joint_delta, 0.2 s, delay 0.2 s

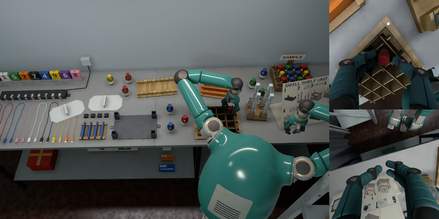R joints 145 76 -86 134 120 -85 -20, 343 -142 153, -1 -1 -100, -27 96 -1, 8, tips 0 -13 145, 12 11 146, -12 12 146. L joints 127 89 -85 135 -73 85 -33, 375 225 85, -2 2 -100, -26 -97 -1, 36, tips 0 27 146, 12 -26 146, -12 -26 147. Torso joints 348. Base. Camera -657 7 1551, 47 32 -82, 50 -87 -5

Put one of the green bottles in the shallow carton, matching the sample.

R500500500499500500500500t500501500i500499500m500499500 L511497519436525538449501t500501500i500500500m500499500 B500500500
